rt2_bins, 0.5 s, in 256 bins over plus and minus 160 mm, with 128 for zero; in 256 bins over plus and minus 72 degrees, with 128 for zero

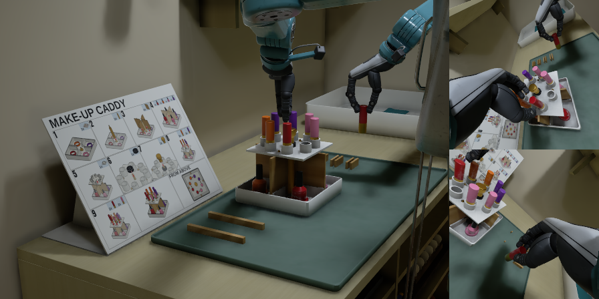R 352 -191 201, 0 0 -100, 100 -2 0, 13, tips 15 31 125, 24 59 126, 6 60 126. L 436 65 231, -4 -3 -100, -51 86 0, 36, tips 15 -22 124, 24 -73 125, 6 -71 125. Base. Camera -208 1301 562, 52 -80 -28, -84 -54 -2

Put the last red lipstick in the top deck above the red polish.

0 152 225 180 129 128 110 255 128 128 128 128 128 128 128 128 128 91 214 161 130 124 148 160 128 128 128 128 128 128 128 128 128 128 128 128
